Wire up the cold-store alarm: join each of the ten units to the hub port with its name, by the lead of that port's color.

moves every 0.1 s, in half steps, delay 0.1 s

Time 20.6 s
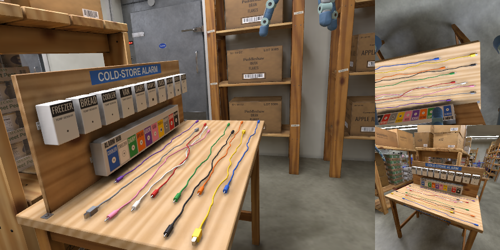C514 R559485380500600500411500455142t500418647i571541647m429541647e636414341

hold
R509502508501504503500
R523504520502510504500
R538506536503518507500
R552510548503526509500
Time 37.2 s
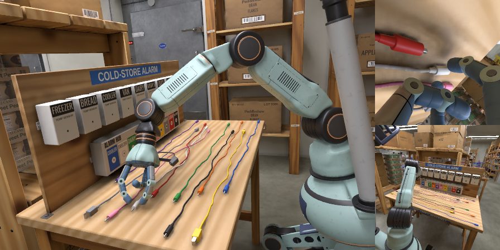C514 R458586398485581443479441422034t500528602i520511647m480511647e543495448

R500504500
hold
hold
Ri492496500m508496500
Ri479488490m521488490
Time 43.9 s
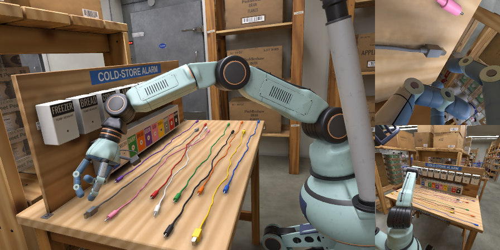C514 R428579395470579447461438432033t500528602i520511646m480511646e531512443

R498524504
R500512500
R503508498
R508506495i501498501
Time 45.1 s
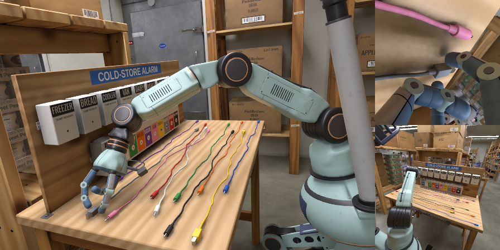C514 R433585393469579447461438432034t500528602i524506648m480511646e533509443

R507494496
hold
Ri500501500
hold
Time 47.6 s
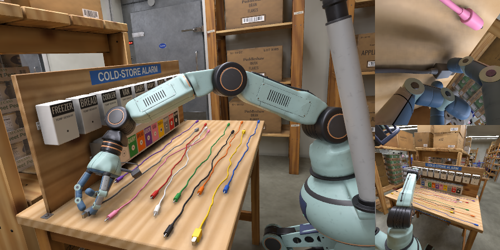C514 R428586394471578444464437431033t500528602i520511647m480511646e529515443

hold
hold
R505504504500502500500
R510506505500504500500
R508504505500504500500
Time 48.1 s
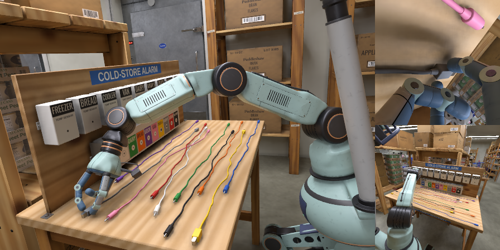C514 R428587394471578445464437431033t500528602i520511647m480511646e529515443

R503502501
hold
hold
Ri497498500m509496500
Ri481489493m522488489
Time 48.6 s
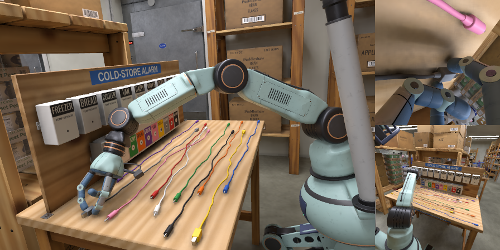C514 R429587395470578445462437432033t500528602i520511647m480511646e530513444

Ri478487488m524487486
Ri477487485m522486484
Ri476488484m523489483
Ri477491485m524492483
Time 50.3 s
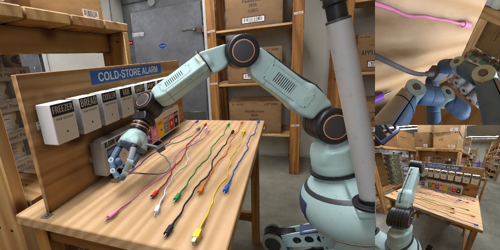C514 R444575418466568436450429451020t500528602i513501643m488499641e543496456

R543488598473518491500
R542492597476516492500
R543494598476516492500
R541494599476516492500
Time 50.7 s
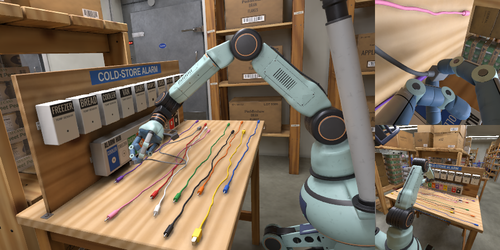C514 R453572439460557428440424473020t500528602i513501643m488499641e549491466

R541496599476516492500
R539496596476516492500
R539498599476516492500
R539500599479516492500
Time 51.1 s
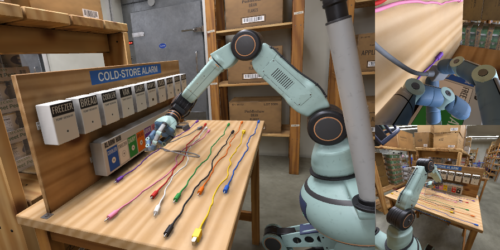C514 R462571460454546424434425495020t500528602i513501643m488499641e553490475

R537500597479516492500
R537500597477516493500
R536500598477516493500
R536502602476516492500
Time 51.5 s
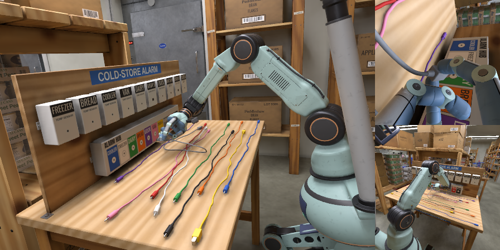C514 R470571482446535423431430516020t500528602i513501643m488499641e555493486

R534504599477516493500
R535504601476518492500
R535504601474518493500
R534506599474518493500
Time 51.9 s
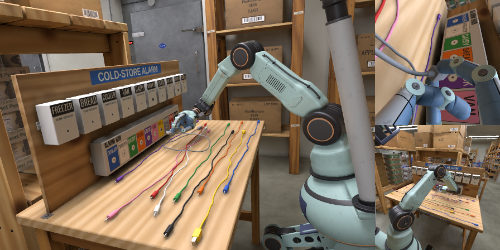C514 R478571504439525425430439537020t500528602i513501643m488498641e557499497

R531508598473520491500
R528506593471520492500
R525508588471520492500
R521508582470522490500
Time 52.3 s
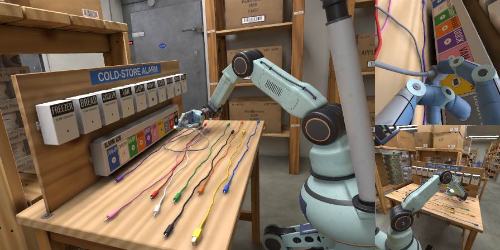C514 R485572526429514431433453558020t500528602i513501643m488499641e561507509

R517508572470522490500
R511508559471520492500
R505510549471520492500
R501510535474520493500
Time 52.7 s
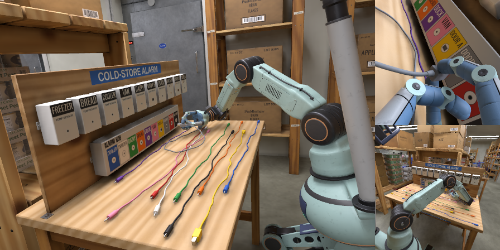C514 R488573541420505440441473576020t500528602i513501643m488499641e564514517

R498508523479518492500
R496506512484512493500
R496504505489508498500
R497502502494506499500
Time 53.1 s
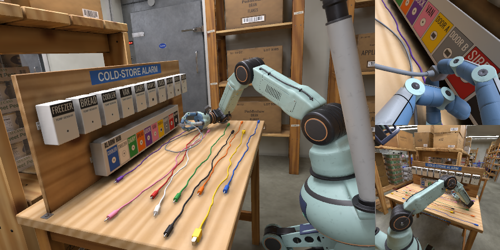C514 R487575546414501449449488585020t500528602i513501643m488499641e565515519

hold
hold
hold
R490498488498500501500
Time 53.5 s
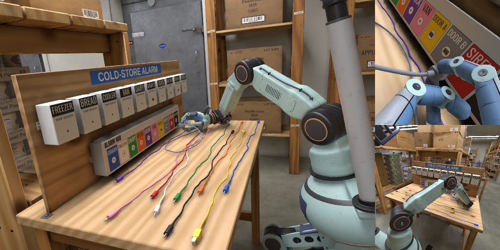C514 R487575546413500450451489586020t500528602i513501643m488499641e565515519

R477494474497500499500
R468494464497502499500
R464494461
R466494469497502499500
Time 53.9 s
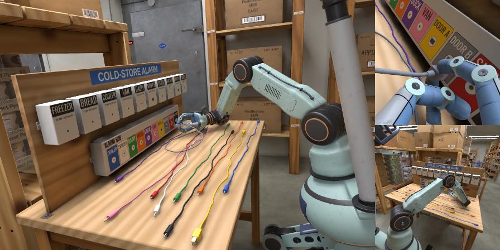C514 R482574540413499451451491587020t500528602i513501643m488499641e562513516

R471496480497502499500
R479496492
R484500501
R488500503
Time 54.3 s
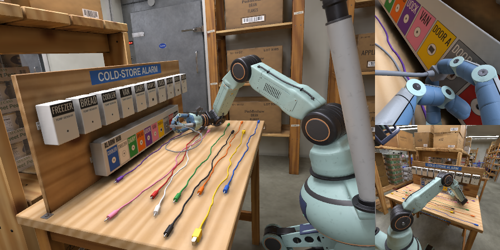C514 R476573537412499452452492588020t500528602i513501643m488499641e560512513

R489500505
R489500505
R490500504
hold
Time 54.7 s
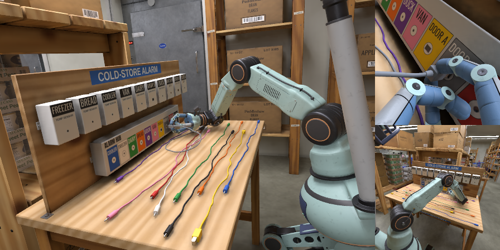C514 R474573538412499452452492587020t500528602i513498642m488496640e559513513

hold
hold
R501500497
R507500496
R511500495
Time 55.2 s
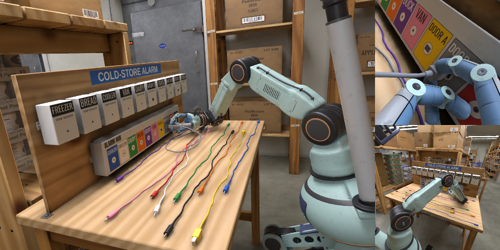C514 R474573537412499452452492587020t500528602i513498642m488496640e559513513

R512500497
R508500497
hold
hold
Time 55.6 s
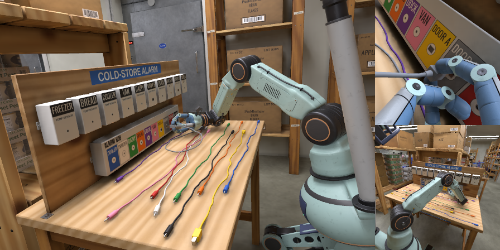C514 R476573537412499452452492588020t500528602i513498642m488496640e559512513

hold
R497500502498506501500
R492500505498512501500
R489500505498510501500
R489500505
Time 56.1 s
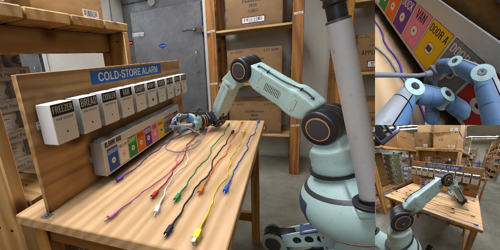C514 R475573537410498456456492590020t500528602i513498642m488496640e559512512

R490500504
R490500504
hold
hold
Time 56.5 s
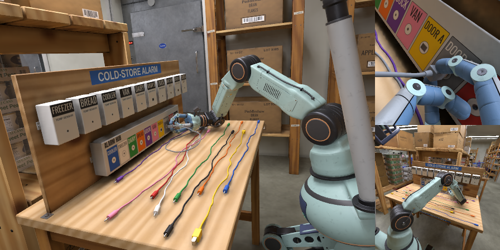C514 R473573538410497457458493590020t500528602i513498642m488496640e559512512

hold
R492500503
R489500505
R487500506
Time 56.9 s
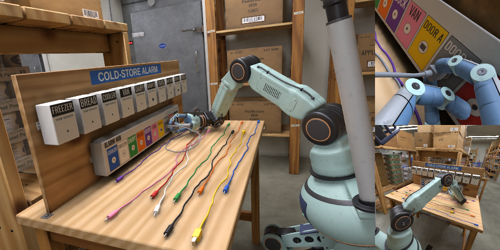C514 R472573538410497458458493590020t500528602i513498642m488495640e558512512

R486500504
R488500503
hold
R497500499
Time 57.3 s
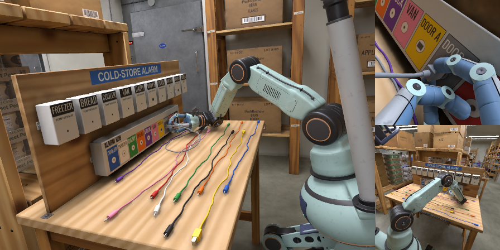C514 R471573539410497457458493590021t500528602i514495641m488493639e558513512

R502500496
R502500496
hold
hold
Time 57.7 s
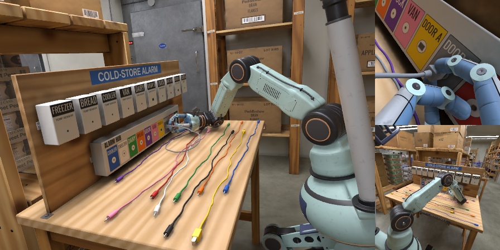C514 R472573539409497458458493590020t500528602i513497642m488495640e558513512

Ri496502497m502503499
Ri511507498m488507499
Rm489507498
R500500500i512506497m489507497
Ri509508502m490509504
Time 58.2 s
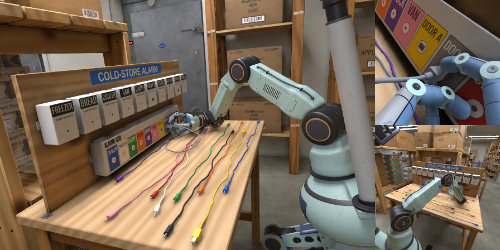C514 R472573539409497458458493590030t500528602i521502640m480501638e558513512

Ri501507505m497508507
Ri495505505m504506505
Ri494503505m505504505
Rm506503503
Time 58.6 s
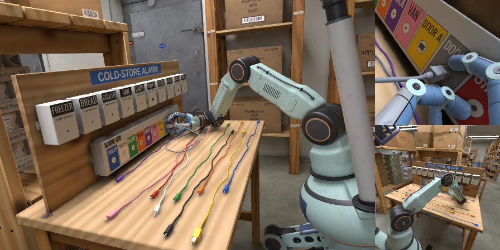C514 R472573539409497458458493590037t500528602i523510644m477509644e558513512

Rm507503504
Rm508505503
Ri499500500m506507503
R500498500500498500500t500500499m500505500
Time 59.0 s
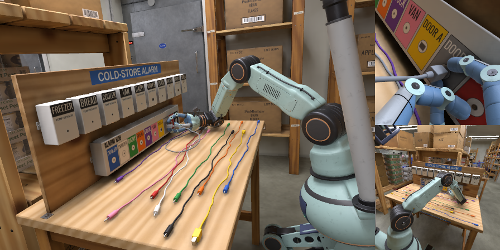C514 R472573538409498458458493590031t500528602i521511646m484509647e558513512

R508498495498494497500m499504499
R520498487494488494500t500499500m498502500
R528500485493484493500t500500501m496500499
R528500487494484494500
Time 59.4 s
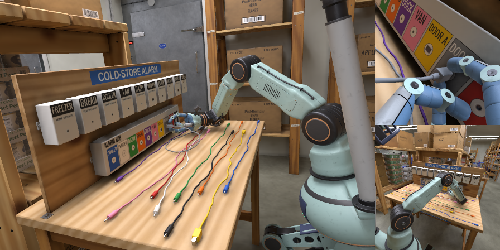C514 R475573537412499452452497588032t500528601i520511646m484512647e559512512

R518500491495490496500
R507502496499496498500m498500500
hold
Rt500500499
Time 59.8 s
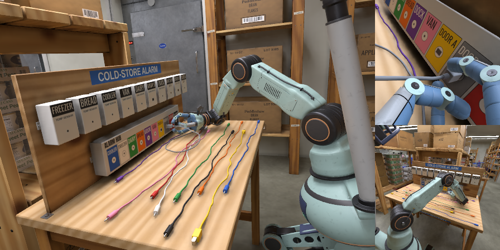C514 R479573535415500447447500585034t500528602i520511646m480512646e560512513

Ri497499501m502498501
Rt500500501i494497498m506497498
Rt500500501
Ri494497498m506497498
Ri494497497m505497497
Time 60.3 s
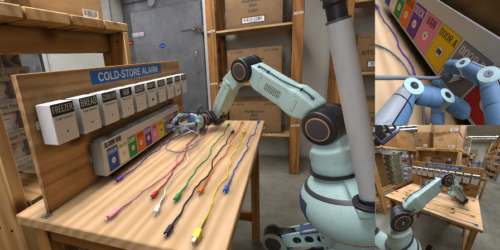C514 R479573535415500447447500585026t500528603i515508645m485509645e560512513

Rt500500499i494497497m505497497
Ri494497497m505497497
Ri495497497m505497497
Ri495497497m505497497
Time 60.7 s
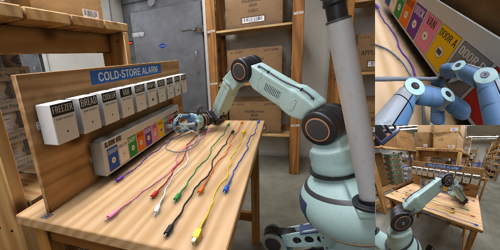C514 R479573535415500447447500585018t500528602i510505642m490506642e560512513

Rt500499500i495497497m505497497
Ri495498497
hold
Rt500500499
R498498501t500500498
R490498504t500500499
R481498507i496499498m504499498
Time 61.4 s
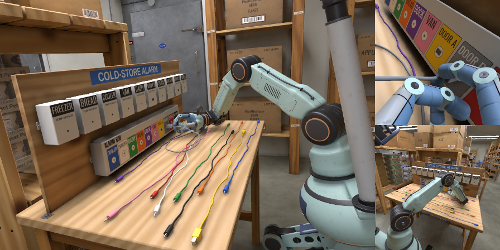C514 R478573535415500447447500585016t500528601i509504641m491505642e560512513

R471498511i496501499m504501499
R466500514t500500498i497504500m504503499
R460502518t500499499i499507502m501508502
R458502519
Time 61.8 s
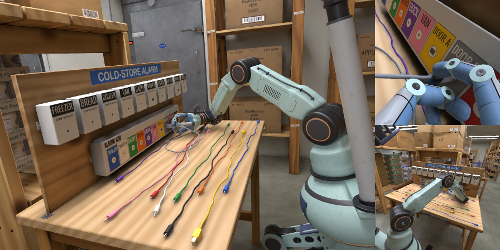C514 R475573537415500447447500585016t500528600i509496639m490496639e559515514

R466500514
R475500506t500500499
R490500499
R503500493
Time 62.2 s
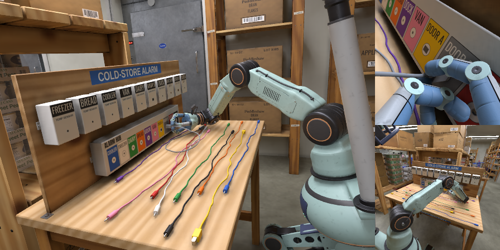C514 R472573538416500446446500584023t500527599i509487635m489487635e558517515

R511500491t500501501i500509504m501509504
R515500490
R510500494i498501499m503501499
Rt500499499
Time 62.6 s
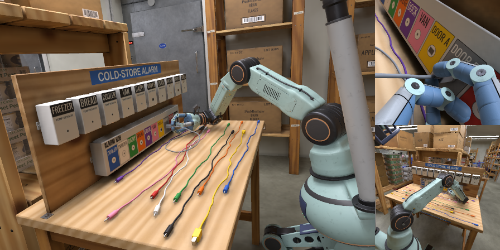C514 R475573536415500447447500585016t500527599i509498640m489498640e559514514

Rm503500498
Ri499502500m503503500
Rt500500499i499505502m502505501
Ri499506502m502506501
Ri499506502
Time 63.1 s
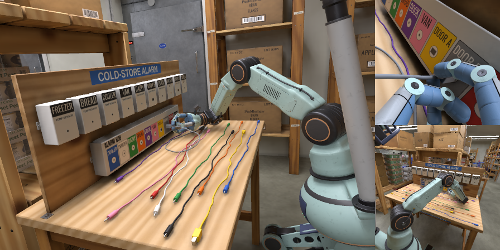C514 R475573536415500447447500585015t500527598i509499639m490500640e559514513

R501500502
hold
hold
hold
